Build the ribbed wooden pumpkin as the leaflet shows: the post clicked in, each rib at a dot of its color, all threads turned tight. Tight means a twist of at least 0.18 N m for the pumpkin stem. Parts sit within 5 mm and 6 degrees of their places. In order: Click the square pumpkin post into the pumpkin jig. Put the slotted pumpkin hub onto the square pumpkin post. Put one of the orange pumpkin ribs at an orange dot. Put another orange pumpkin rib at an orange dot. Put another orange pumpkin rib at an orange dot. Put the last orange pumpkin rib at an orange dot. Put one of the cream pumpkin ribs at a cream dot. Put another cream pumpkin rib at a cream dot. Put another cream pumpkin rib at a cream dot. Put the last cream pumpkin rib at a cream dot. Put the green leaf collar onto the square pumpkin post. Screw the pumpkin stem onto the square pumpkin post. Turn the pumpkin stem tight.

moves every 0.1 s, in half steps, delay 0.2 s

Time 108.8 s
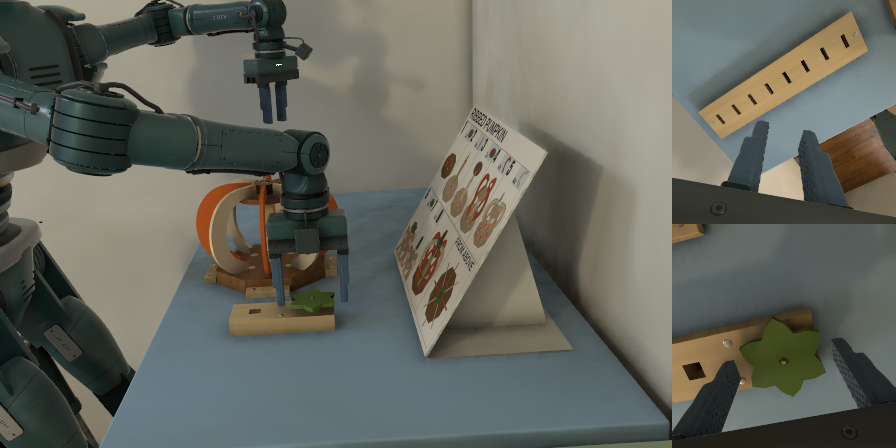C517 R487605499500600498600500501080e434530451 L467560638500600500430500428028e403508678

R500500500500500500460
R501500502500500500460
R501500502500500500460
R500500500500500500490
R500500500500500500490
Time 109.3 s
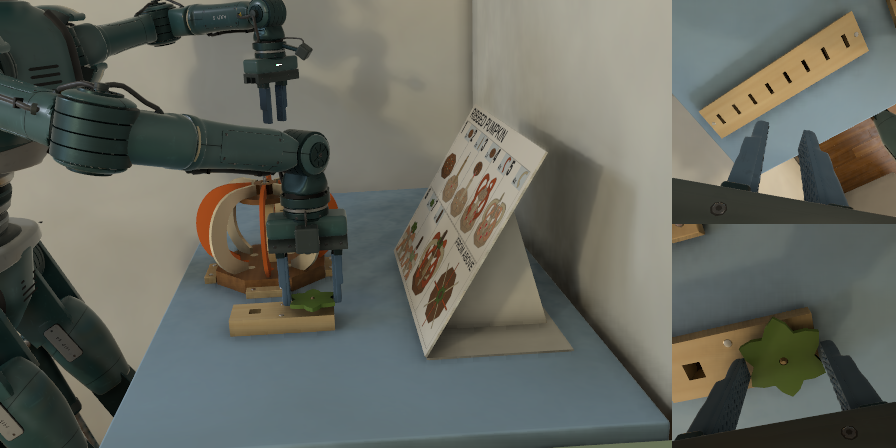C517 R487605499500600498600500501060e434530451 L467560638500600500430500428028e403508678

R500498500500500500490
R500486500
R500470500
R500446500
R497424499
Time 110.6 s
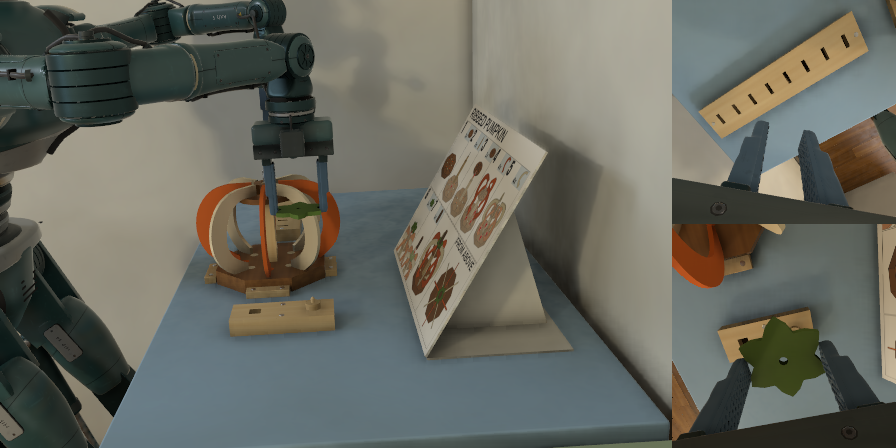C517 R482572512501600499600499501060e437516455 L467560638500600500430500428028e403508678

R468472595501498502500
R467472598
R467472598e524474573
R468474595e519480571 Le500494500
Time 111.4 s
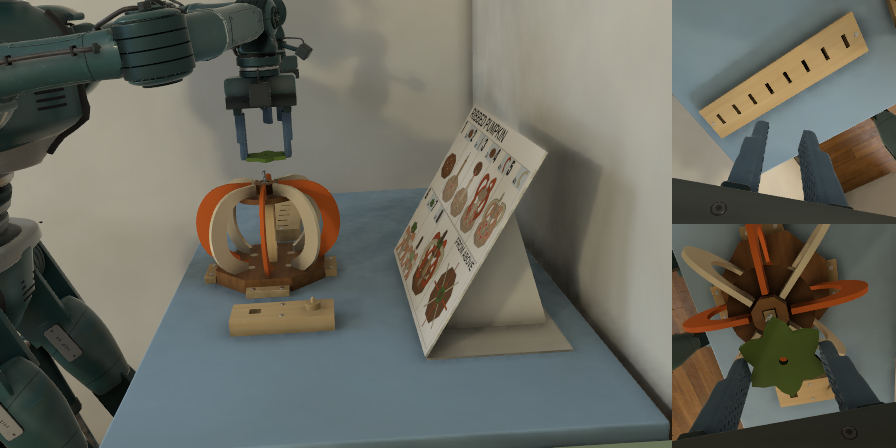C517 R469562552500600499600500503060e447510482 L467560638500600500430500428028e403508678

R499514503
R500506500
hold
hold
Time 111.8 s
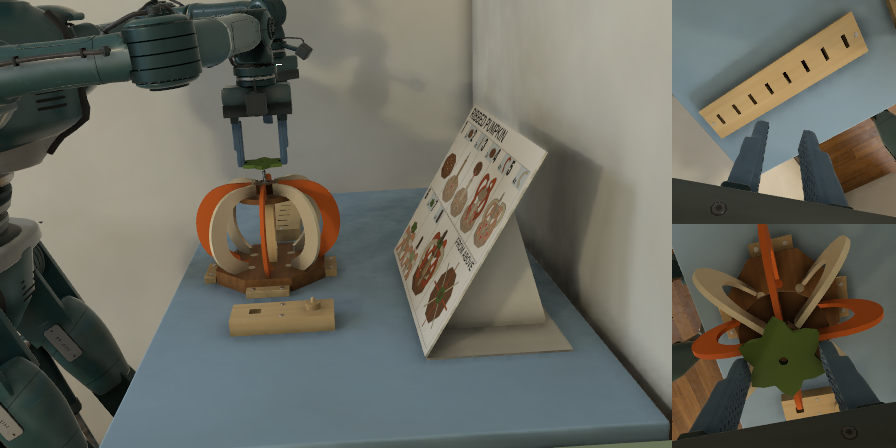C517 R468566555500600500600500503060e447512483 L467559638500600500430500428028e403508678

hold
R502504499
R501508497497500499500
R501510497
R500510500
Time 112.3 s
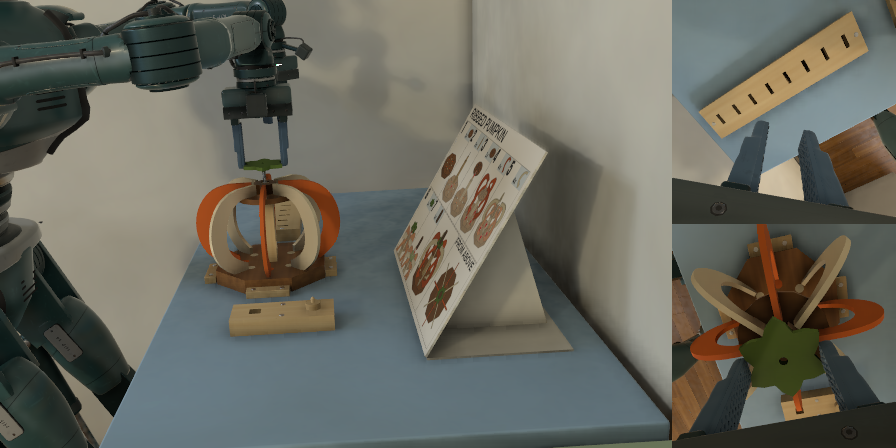C517 R468567554501600499600499503060e447513483 L467560638500600500430500428028e403508678

R500512500
R500512500
R500512500
R500510500
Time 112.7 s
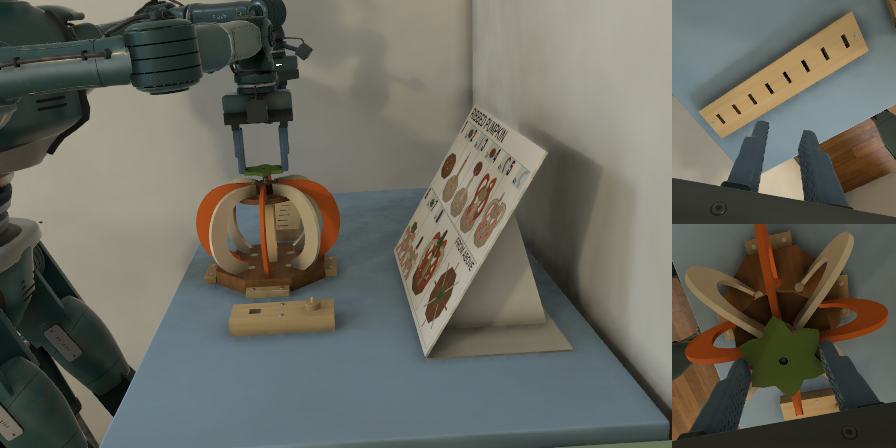C517 R468569554501600499600499503060e447514484 L467560638500600500430500428028e403508678

R500510500
R500510500
R500510500
R500510500
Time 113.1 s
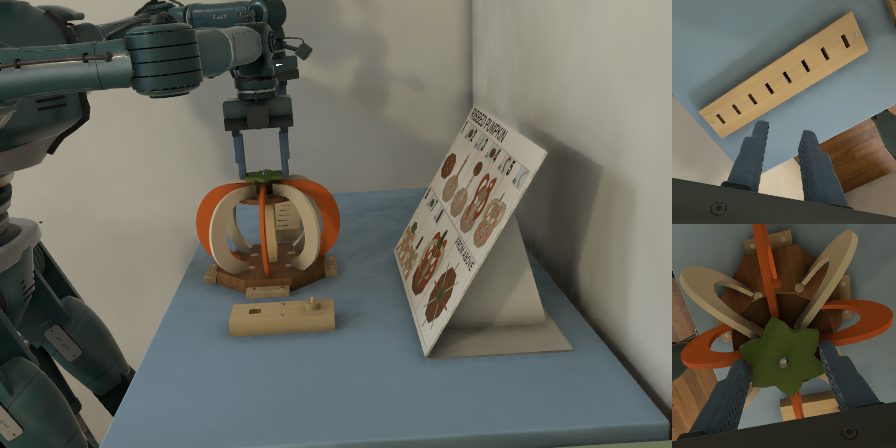C517 R468571554501600499600499503060e447515484 L467560638500600500430500428028e403508678

hold
hold
hold
hold
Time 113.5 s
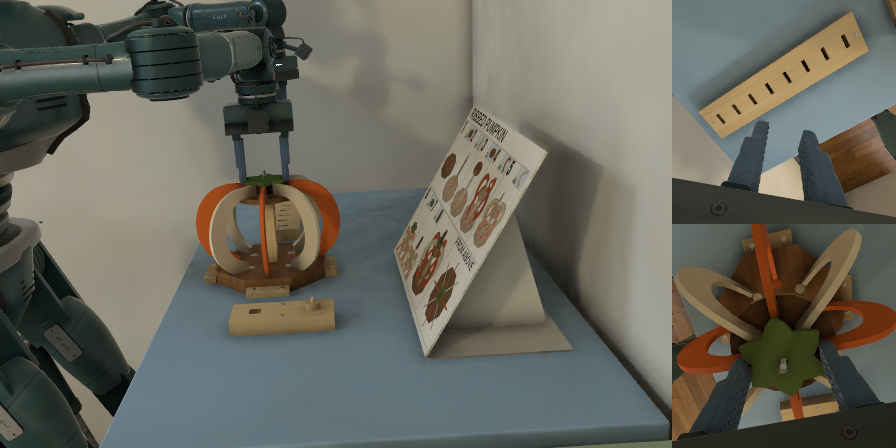C517 R468573554501600499600499503060e447515484 L467560638500600500430500428028e403508678

R500502500500500500522
hold
R500500500
hold
hold
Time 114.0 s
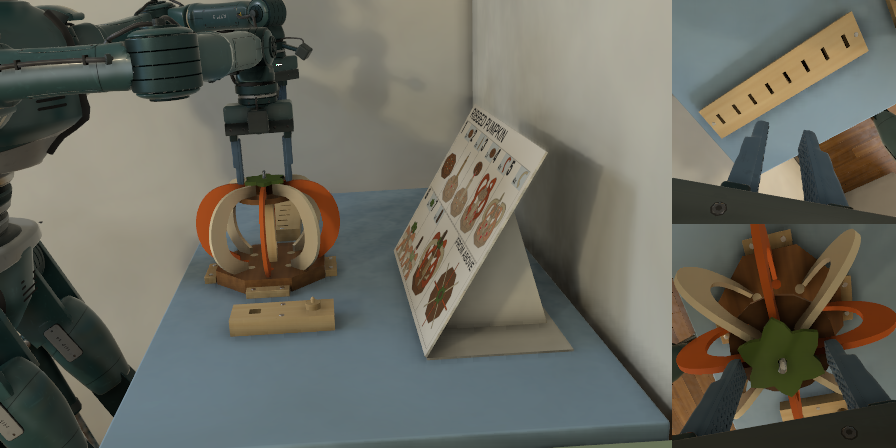C517 R468573554501600499600499503074e447515484 L467560638500600500430500428028e403508678

hold
R500494500
R500486500
R500474500
R500462500
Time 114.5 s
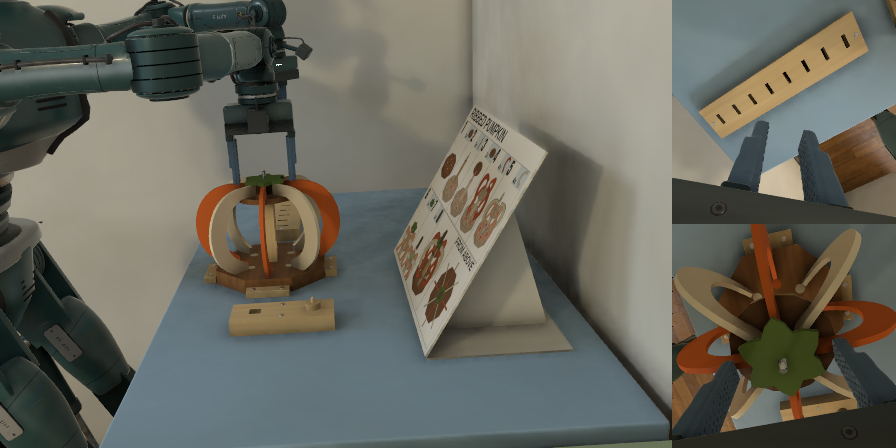C517 R468572554501600499600499503082e447515484 L467560638500600500430500428028e403508678

R500460500
R500468500
R500480500
R500490500
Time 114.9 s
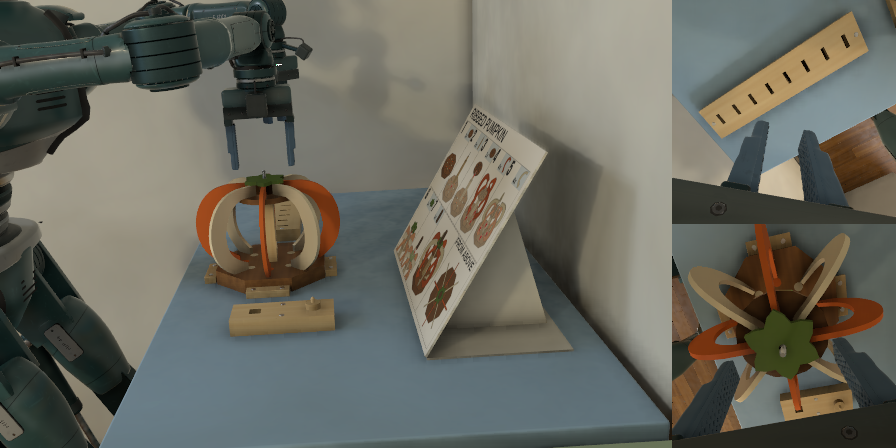C517 R468565554501600499600499503082e447511484 L467560638500600500430500428028e403508678

hold
hold
B500500499
B502503491
B506508476
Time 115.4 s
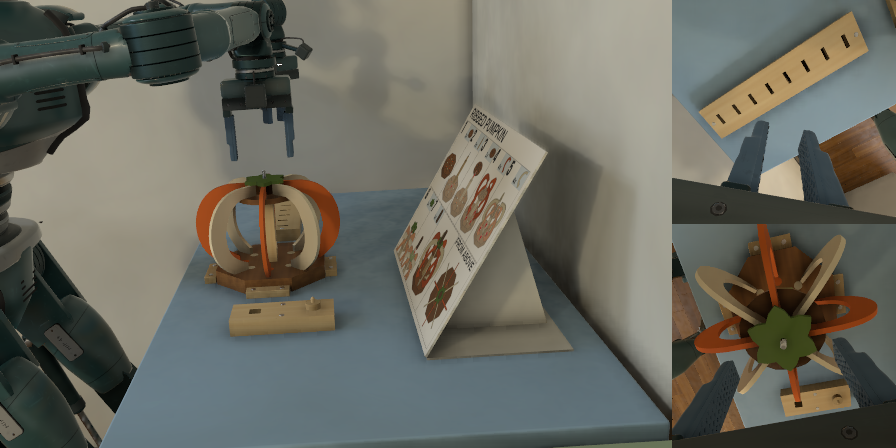C517 R468563554501600499600499503082e447511484 L467560638500600500430500428028e403508678

B511514458
B515519444
B517521435
B518522432
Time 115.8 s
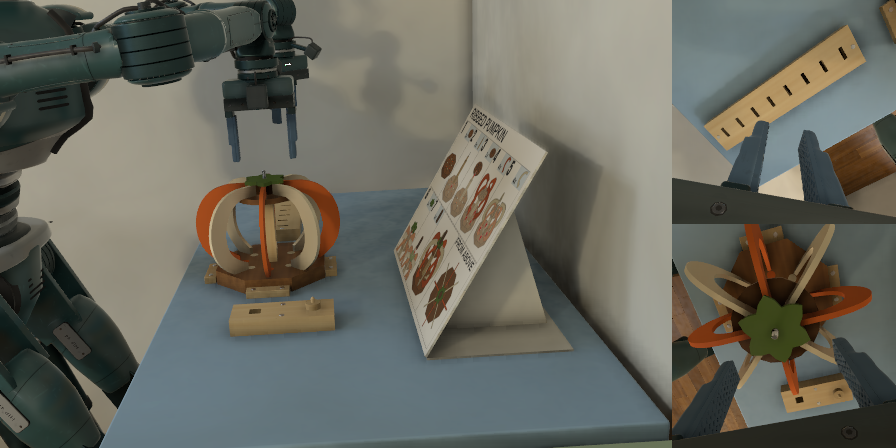C517 R471563549501600499600499495082e443511479 L477559632500600500424500435028e421508677

B518521434
B516519441
B512515453
B507511468
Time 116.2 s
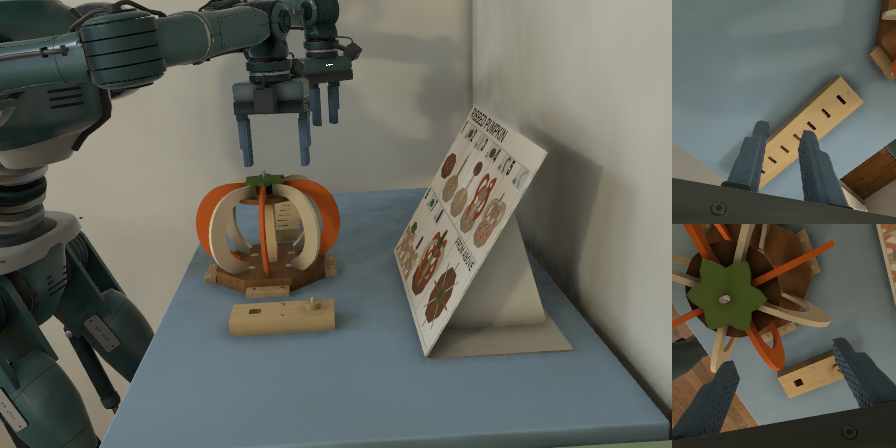C517 R476563536500600499597499475082e435511473 L498560616500600500413500451028e451508672

B503505486
hold
hold
hold
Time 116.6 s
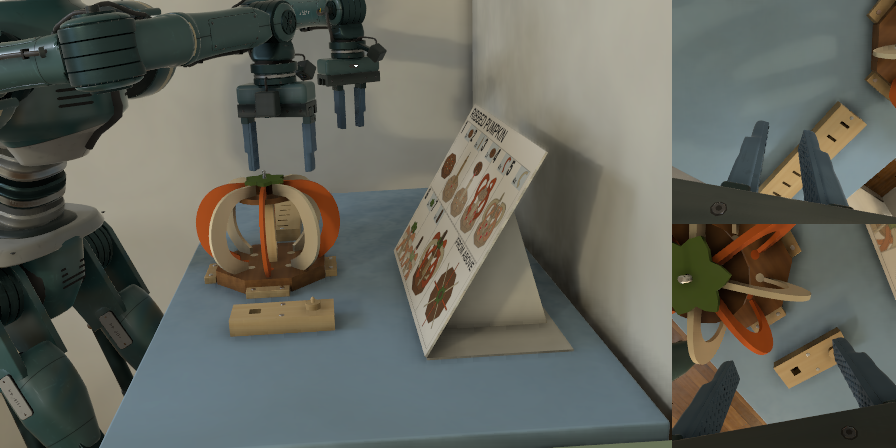C517 R477563530500600499595499468082e433511471 L506560609500600500409500458028e460508669

hold
hold
R496500484 L505504497500486500520
R490498463 L513510491497470499500
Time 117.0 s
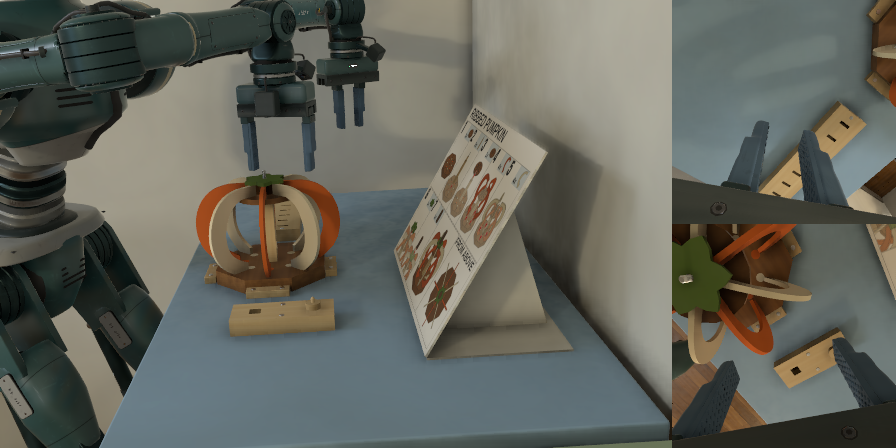C517 R477563530500600498595499468082e433511471 L505560609500600500410500457028e460508669

R484498434 L521518485495450498500
R478496414 L528524481493432499500
R475496400 L532526479493422499500
R474496397 L534526478491420500500
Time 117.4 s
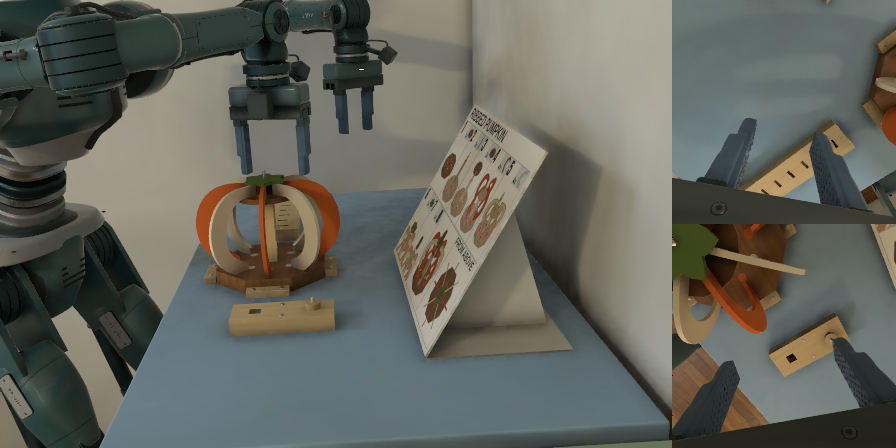C517 R475562521500600498595499468082e429511465 L509562607501600497424499435048e461508668

R474496397 L534528478489420501500e512502485
R475494396 L535528480490420503500
R475494396501500502500 L535526480491420505500
R474496397 L534526478491420505500
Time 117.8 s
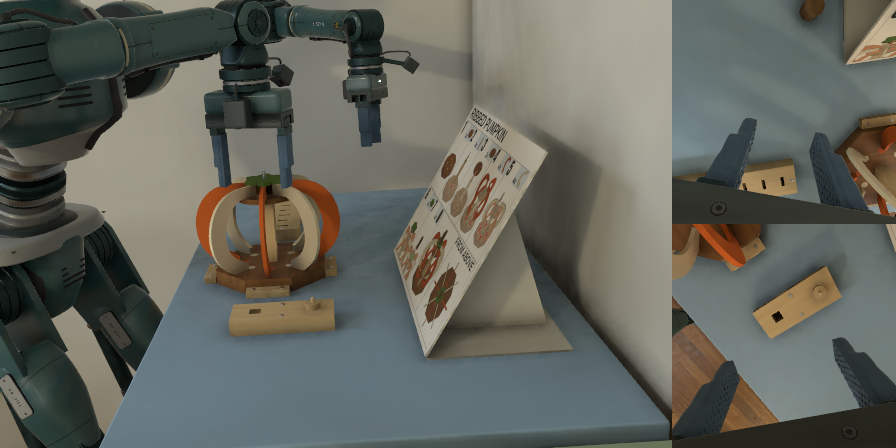C517 R469561496500600499595499468082e412512448 L517569602503600491481492402048e465509663

R473496395 L535528477489420506500
R474496397500500500500 L534528478488420506500
R475496400e433496470 L534528478488420508500
R476496406 L535528480488422508500
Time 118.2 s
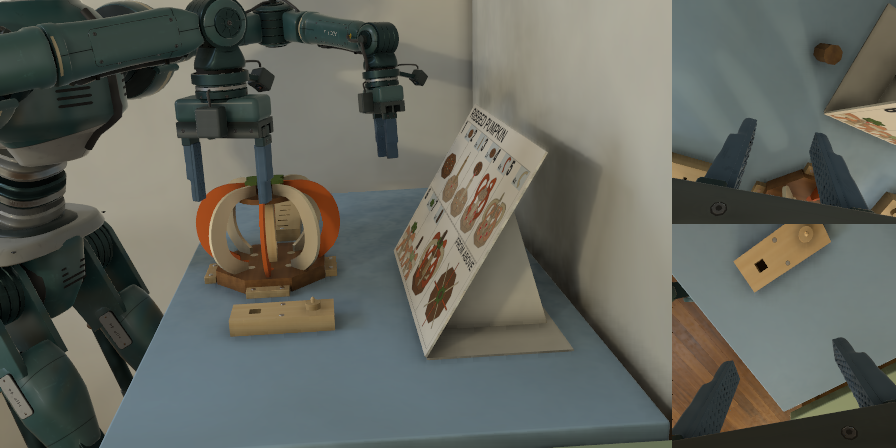C517 R463560474500600500595500468082e398513439 L524575598505599485538484409048e469512659

R483496428500500500500 L535526480488422511500
R488498450 L534528478486420512500
R494498476 L534526478486420512500e514508475
R498500492 L535526480487422514500e513506473
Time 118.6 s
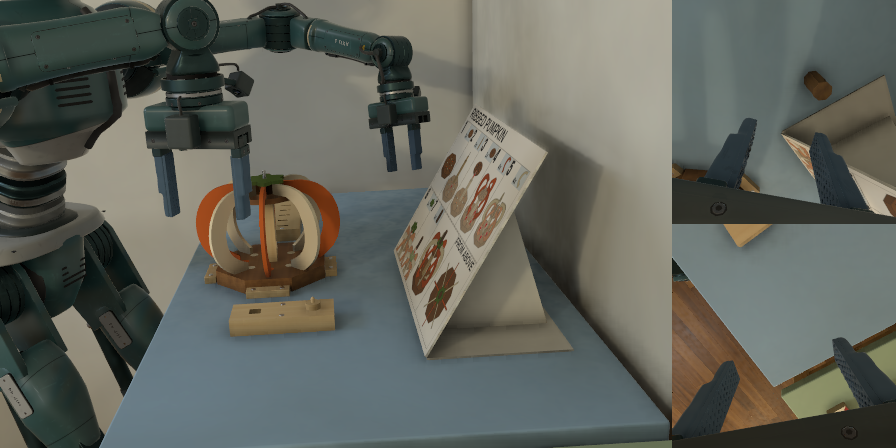C517 R459560458500600500595500468082e389513435 L532580593508598480583482447048e472515654

L535526480486422516500
L532530479486424516500
L530532480487430514500
L528534484487438514500
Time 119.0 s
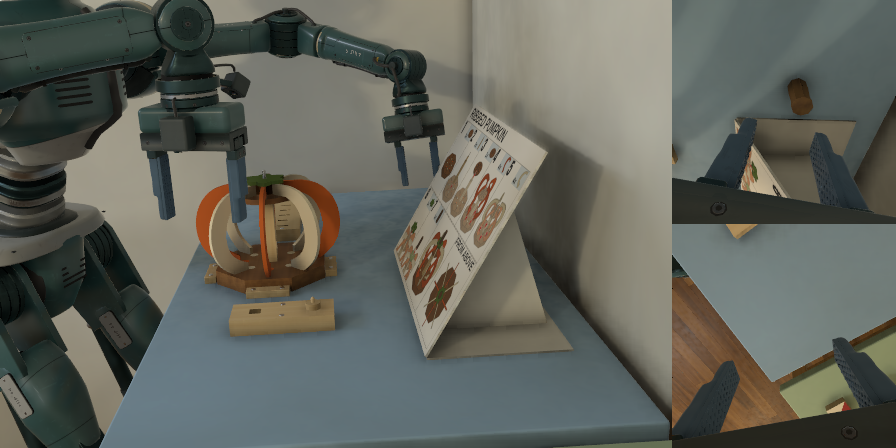C517 R459560457500600500595500468082e388513435 L539586589510596475600490502048e475517647

L519534488491458509500
L508530494496478505500
L504516498
hold
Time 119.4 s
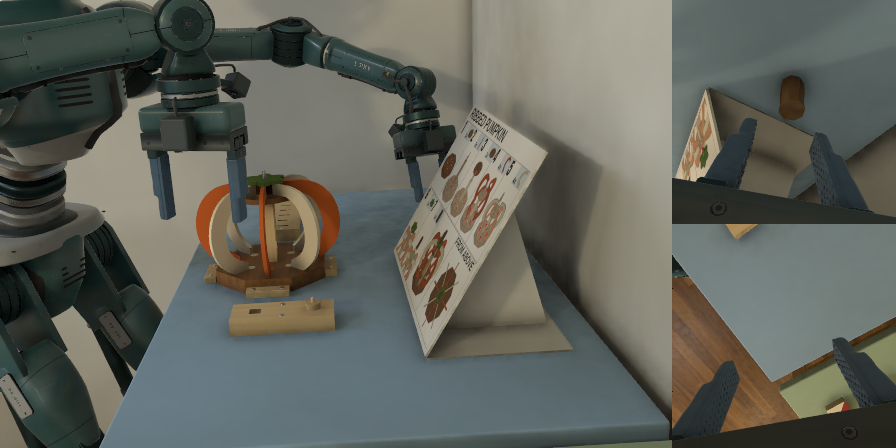C517 R459560457500600500595500468082e388513435 L543593586512595472594499534048e477521643

L500500500
hold
L501502502
L504516503498500501500
L505534502
